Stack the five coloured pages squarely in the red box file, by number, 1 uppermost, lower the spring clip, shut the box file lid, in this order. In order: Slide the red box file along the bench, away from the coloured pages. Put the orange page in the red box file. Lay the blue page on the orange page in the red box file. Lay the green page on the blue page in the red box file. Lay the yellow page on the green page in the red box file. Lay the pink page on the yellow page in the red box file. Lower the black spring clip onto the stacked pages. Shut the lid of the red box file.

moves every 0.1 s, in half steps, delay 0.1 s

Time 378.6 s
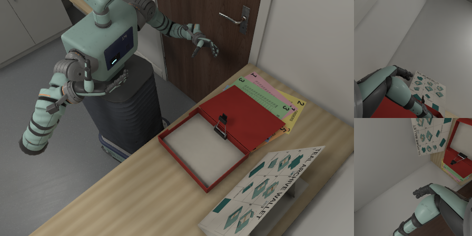C556 R444629374553417517583555512081t513490603i518589604m503590605e357710369 L511714471474511404409531528081t513510603i518411604m503411605e470757573

R498524489532488489500 L468514421515506499500
R497524490532488489500 L468512421515504499500
R497526490531488491500 L467508425515504499500
R498524489530488490500 L469506430513504499500
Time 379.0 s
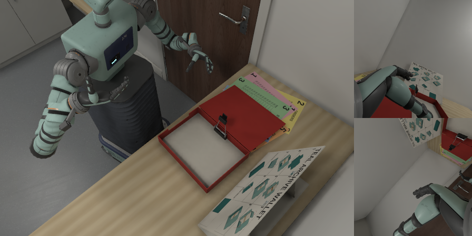C556 R444635370545411499585543532081t513490603i518589604m503590605e359720371 L504718453470522407410527535081t513510603i518411604m503411605e473762554

R497518492523490492500 L475504443511502498500
R498514495517494494500 L482500459509502499500
R498506499510496497500 L489498479
R499498504503498499500 L496498494
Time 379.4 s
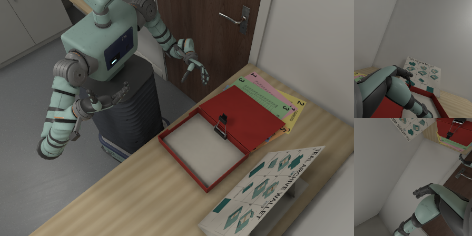C556 R444639367541410489584533542081t513490603i518589604m503590605e361726374 L500719443469528409411525538081t513510603i518411604m503411605e474763544

hold
hold
hold
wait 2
R498494506 L500494506
